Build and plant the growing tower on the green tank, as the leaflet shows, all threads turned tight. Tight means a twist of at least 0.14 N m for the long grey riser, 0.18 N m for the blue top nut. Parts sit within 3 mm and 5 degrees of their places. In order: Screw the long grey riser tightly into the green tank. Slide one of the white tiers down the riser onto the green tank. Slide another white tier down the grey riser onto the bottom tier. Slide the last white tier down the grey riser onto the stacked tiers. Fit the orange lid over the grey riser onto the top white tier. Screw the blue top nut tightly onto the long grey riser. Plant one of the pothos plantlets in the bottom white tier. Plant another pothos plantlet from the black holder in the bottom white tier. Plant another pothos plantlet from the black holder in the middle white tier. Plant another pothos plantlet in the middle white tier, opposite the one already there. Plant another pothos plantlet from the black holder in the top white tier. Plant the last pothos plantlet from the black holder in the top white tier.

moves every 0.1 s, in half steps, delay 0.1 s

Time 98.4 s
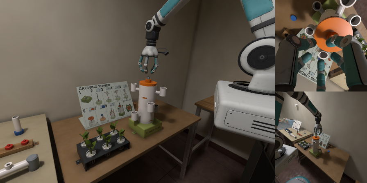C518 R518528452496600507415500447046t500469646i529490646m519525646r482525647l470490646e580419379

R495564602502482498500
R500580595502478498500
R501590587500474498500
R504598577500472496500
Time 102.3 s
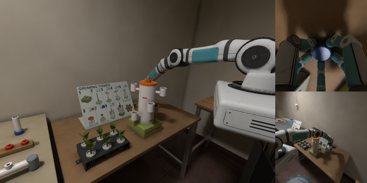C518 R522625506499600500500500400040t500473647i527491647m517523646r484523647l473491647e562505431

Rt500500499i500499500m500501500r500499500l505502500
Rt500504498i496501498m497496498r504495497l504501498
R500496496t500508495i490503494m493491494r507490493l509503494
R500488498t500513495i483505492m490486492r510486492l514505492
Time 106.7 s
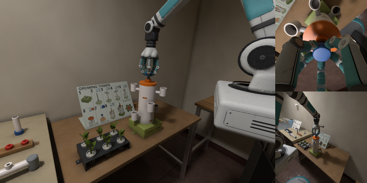C518 R519531441499600500549500413034t500476647i524492647m516521646r486520647l478493646e580418377

R502508500
R502510500
R504508498
R504506498
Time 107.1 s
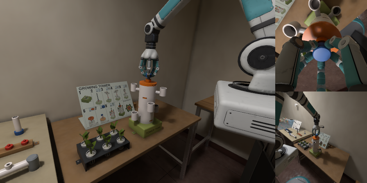C518 R519533442499600500549500413034t500476647i524492647m516521646r486520647l478493646e579418378

R502504498
hold
hold
R504502500500530500500
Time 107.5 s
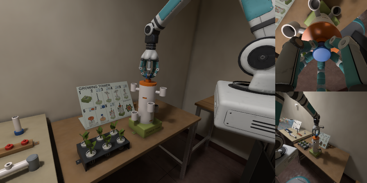C518 R519534441499600500549501413034t500476647i524492647m516521646r486520647l478493646e579418378

R504502500500560498500t501511495m490488493r511489493l512503494
R504502498500584498500
R504502498500598500500
R504502498500606500500
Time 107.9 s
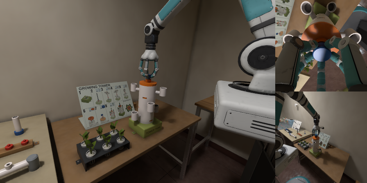C518 R519534442500600501514501401034t500476647i524492647m516521646r486520647l478493646e579418378

R504502498500608500500t501511495l511503495
R504502498500606500500
R504502498500606500500
R502502498498606500500
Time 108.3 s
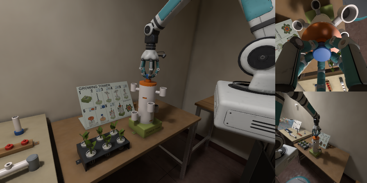C518 R519534442500600501440501420034t500476647i524492646m516521646r486520647l478493646e579418378

R502502498498606500500
R502502498500608500500
R502502496500608500500
R502502496500606500500
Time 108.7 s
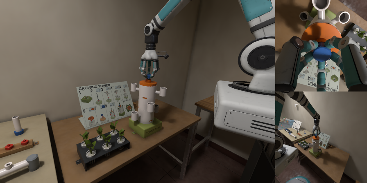C518 R520534442501600500401501486034t500476647i524492647m516521646r486520647l478493646e579419378

R500502498500606500500
R500502498500606500500
R500502498500608502500
R500502498500608502500
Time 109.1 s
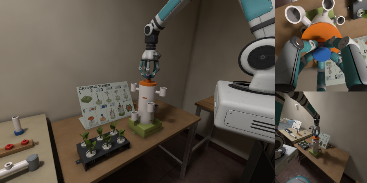C518 R520534442501600500415501552034t500476647i524492646m516521646r486520647l478493646e579419378

R500502500500606500500
R500502500500606500500
R500502500500606500500
R500502500500608500500
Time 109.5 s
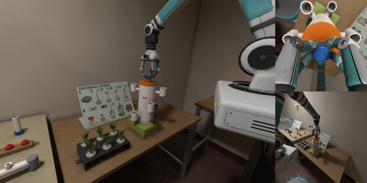C518 R520534441500600500487500599034t500476647i524492646m516521646r486520647l478493646e579419378

R500502500500608500500
R502502500500606502500t501511495i485505492m490489493r510489493
R502502502502606502500
R502502502500606500500
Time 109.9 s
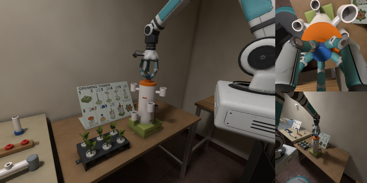C518 R519534441500600499561501579034t500476647i524492646m516521646r486520647l478493646e579419378

R502502500500606500500
R502502500500608500500
R504502500500608500500
R504502500500598500500
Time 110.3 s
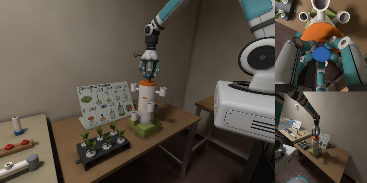C518 R519534441499600500597501522034t500476647i524493646m515521646r485520647l478492646e579419378

R504500500500582500500t501510496i486504494m491489494r510490494l510503496
R504500500500558500500t500505498i493502497m496495497r505495497l505501498
R504502500500534500500t500500499i499500500m500500501r500499500l501500500
R504502500500518498500t500499500i501500500m500501500r500501500l499500500
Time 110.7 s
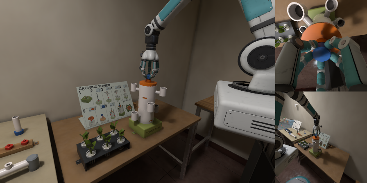C518 R519534441499600500591501458035t500476647i524493646m515521646r485520647l477492647e579418378

R504502500500512498500m500501500r500501500
R504502500500490500500t500499500i501500500r500501500
R504500498500456500500i502500500m501501500r499501500l499499500
R504498498500426500500t500494499i505498499m503504499r497504499l495498499
